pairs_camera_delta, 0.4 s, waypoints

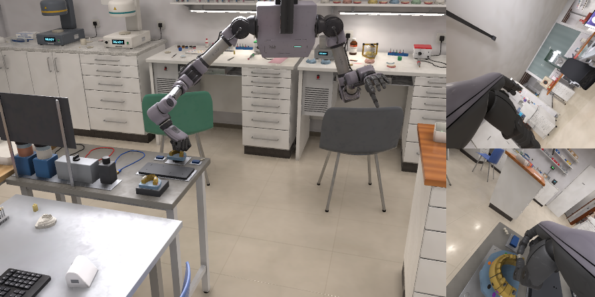R -200 17 2218, 4 92 40, 93 12 -36, 0, tips 16 35 108, 22 55 109, 5 44 68, -12 41 60, -27 38 54. L 617 -206 1862, 15 85 -51, 31 45 84, 96, tips 15 12 123, 26 -105 124, 5 -106 125, -16 -106 122, -40 -102 103. Base. Camera 958, -3 -91 -40

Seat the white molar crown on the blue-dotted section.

R: position x=+0 y=+3 z=+2 grip=+1 thumb thumb_x=+0 thumb_y=+2 thumb_z=-1 index index_x=+0 index_y=-3 index_z=-2 middle middle_x=+0 middle_y=+0 middle_z=+0 ring ring_x=+0 ring_y=+0 ring_z=+0 little little_x=+0 little_y=+0 little_z=+0 | L: position x=+0 y=+0 z=+0 index index_x=+0 index_y=+0 index_z=+0 middle middle_x=+0 middle_y=+0 middle_z=+0 | base forward=+0 left=+0 turn_left=+0.0
